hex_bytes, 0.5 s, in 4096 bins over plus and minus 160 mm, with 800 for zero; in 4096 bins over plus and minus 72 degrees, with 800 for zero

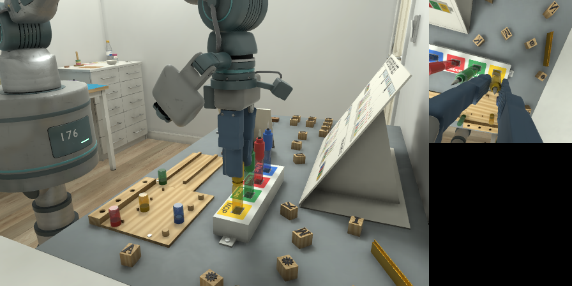R 27 215 471, 0 100 -2, -46 -2 -89, 20. Base. Camera 336, -1 34 94, 100 2 0

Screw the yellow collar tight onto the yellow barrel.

82481C8027FA80263D9CF800800800
